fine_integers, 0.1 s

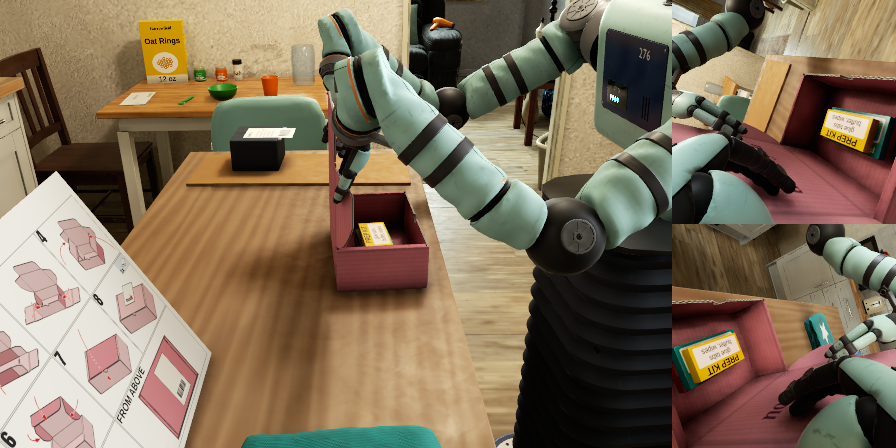R 558 -102 1032, 33 8 -94, -24 97 0, 66, tips 11 0 104, 17 79 106, 4 79 105. L 557 113 1033, 34 -8 -94, 23 97 0, 41, tips 12 -17 105, 17 -66 106, 4 -76 105. Base. Camera 608 932 1363, -5 -90 -42, -100 6 -2
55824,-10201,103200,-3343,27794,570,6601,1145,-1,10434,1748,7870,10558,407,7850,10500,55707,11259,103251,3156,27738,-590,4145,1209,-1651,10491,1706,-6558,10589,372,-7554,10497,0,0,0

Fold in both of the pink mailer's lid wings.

55227,-10189,103143,-1153,27964,187,6234,1245,-102,10434,1748,7470,10558,307,7450,10500,55131,11185,103191,970,27893,-204,760,1509,-3851,9991,1706,-5358,10389,349,-6532,10409,7,-10,-1
